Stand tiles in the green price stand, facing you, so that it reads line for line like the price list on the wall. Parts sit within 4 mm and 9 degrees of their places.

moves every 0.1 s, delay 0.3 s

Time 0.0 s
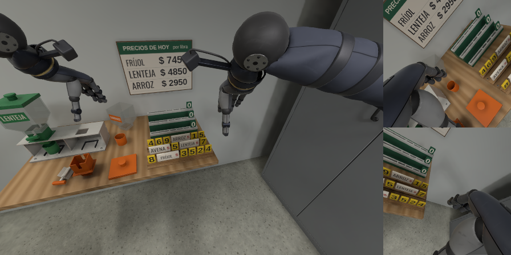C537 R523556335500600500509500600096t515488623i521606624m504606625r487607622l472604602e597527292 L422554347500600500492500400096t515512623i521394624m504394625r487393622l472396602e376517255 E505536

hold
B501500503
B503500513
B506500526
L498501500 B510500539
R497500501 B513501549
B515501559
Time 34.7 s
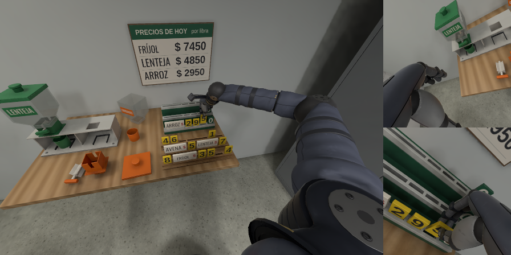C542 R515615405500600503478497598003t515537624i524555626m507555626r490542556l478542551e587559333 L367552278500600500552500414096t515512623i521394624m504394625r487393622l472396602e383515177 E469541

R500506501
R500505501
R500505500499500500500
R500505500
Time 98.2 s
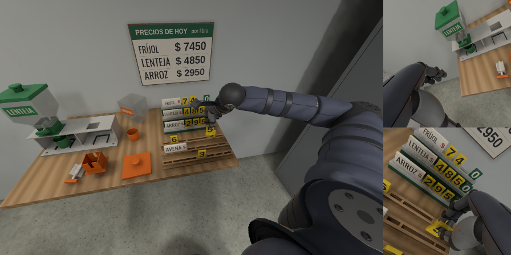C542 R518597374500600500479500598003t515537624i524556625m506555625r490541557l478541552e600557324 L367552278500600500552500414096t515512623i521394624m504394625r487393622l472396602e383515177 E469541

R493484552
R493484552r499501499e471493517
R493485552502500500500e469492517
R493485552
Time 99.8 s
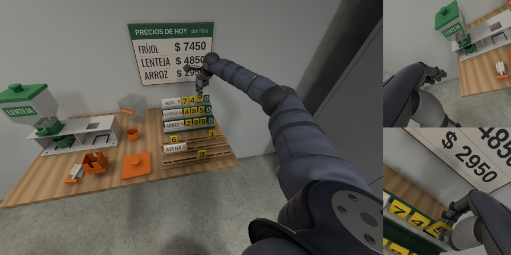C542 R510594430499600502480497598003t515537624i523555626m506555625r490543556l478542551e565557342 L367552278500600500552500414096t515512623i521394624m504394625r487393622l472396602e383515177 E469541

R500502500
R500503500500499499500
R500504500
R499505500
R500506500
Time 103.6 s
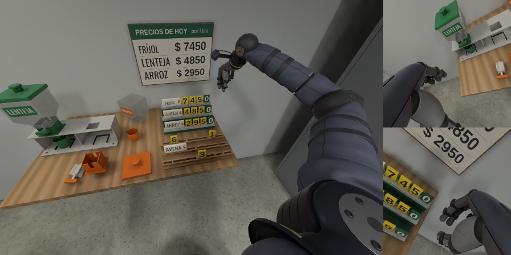C542 R542575403500600502479498598017t515531624i523563626m507563625r490541566l479539559e600553324 L367552278500600500552500414096t515512623i521394624m504394625r487393622l472396602e383515177 E469541

R512497490
R506499495
hold
hold
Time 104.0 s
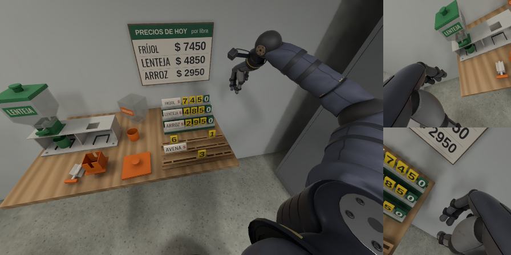C542 R550572396500600500480500598017t515531624i523563626m507563625r490541566l479539559e607554318 L367552278500600500552500414096t515512623i521394624m504394625r487393622l472396602e383515177 E469541

hold
hold
hold
hold
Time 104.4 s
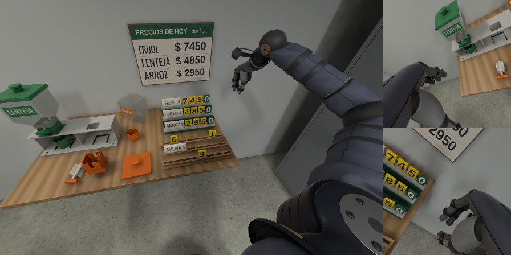C542 R551573395500600500480500598017t515531624i523563626m507563625r490541566l479539559e607554317 L367552278500600500552500414096t515512623i521394624m504394625r487393622l472396602e383515177 E469541

hold
hold
hold
hold
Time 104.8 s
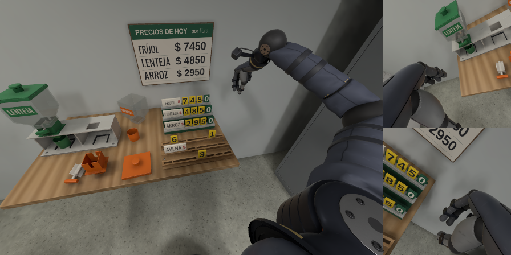C542 R551573395500600500480500598017t515531624i523563626m507563625r490541566l479539559e607554317 L367552278500600500552500414096t515512623i521394624m504394625r487393622l472396602e383515177 E469541

hold
hold
hold
hold
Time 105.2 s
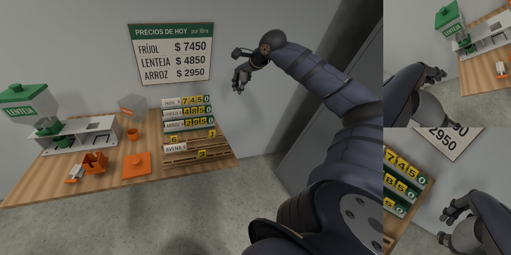C542 R551573395500600500480500598017t515531624i523563626m507563625r490541566l479539559e607554317 L367552278500600500552500414096t515512623i521394624m504394625r487393622l472396602e383515177 E469541

done
